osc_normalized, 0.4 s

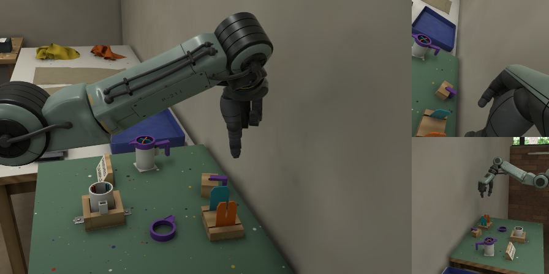R 730 -194 253, 11 -3 -99, 72 69 6, 33, tips 20 19 149, 20 88 150, 8 53 90, -14 49 80. Base. Camera 251 -673 597, 57 69 -45, 79 -61 5

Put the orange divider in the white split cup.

[0.050, -0.079, -0.517, -0.034, -0.037, 0.346, 0.52, -0.001, 0.008, -0.001, 0.001, -0.011, 0.000, 0.000, -0.001, 0.005, 0.001, 0.003, -0.010, 0.000, 0.000, 0.000]
